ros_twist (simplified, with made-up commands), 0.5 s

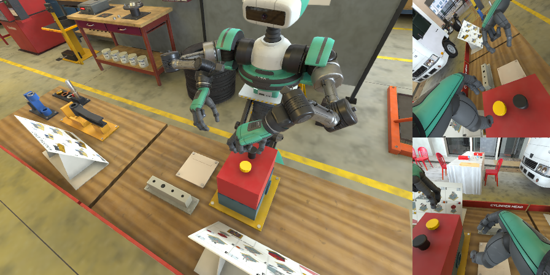R 490 -73 1119, 14 52 -84, 97 -26 0, 46, tips 15 16 124, 24 77 125, 6 77 125, -10 40 66, -21 39 59. L 569 105 1142, 2 0 -100, -27 96 -1, 56, tips 15 -11 124, 24 -82 126, 6 -82 125, -10 -40 66, -22 -39 60. Base. Camera 963 234 1647, -55 -40 -73, -49 86 -10

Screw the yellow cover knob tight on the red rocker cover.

finished: true
